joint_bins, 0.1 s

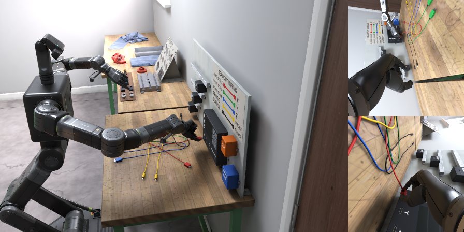R joints 79 34 -81 65 104 -35 -90, 698 -151 68, 72 0 -70, 0 100 0, 8, tips 15 30 124, 16 61 125, 7 45 63, -10 43 56, -22 42 51. L joints 95 102 -80 140 86 -44 -43, 374 325 194, 66 24 -71, -34 94 -1, 19, tips 15 -23 124, 15 -71 125, 6 -43 74, -10 -40 66, -21 -39 60. Torso joints 293. Base. Camera 374 -1554 908, 13 89 -44, 99 -16 -3

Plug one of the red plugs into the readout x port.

128 126 129 124 129 126 126 0 128 128 128 128 128 128 128 128 128 128 128 128 128 128 128 128 128 128 128 128 128 128 50 128 128 128 128 128 128 128 128 128 128 128 128 128 128 128 128 128 128 128
